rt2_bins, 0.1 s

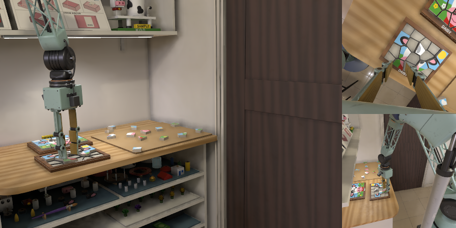R 502 346 62, 1 0 -100, 91 41 1, 50. Base. Camera -5 -884 425, 62 76 -18, 77 -64 -3

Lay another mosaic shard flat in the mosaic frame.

0 145 126 132 128 130 110 182 128 128 128
